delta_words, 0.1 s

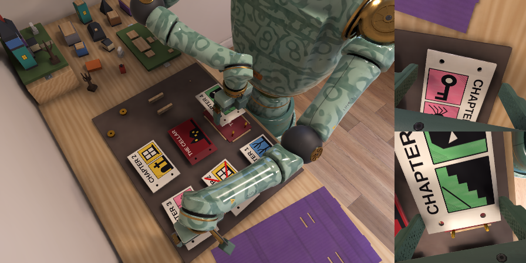R 106 749 511, 0 100 0, 81 0 58, 99. L 2 761 146, -1 100 1, -85 0 -53, 110. Base. Camera 823, 0 86 51, 100 0 0

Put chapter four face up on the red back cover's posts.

R right 3 near 3 close 5 L right 2 down 7 B500500500
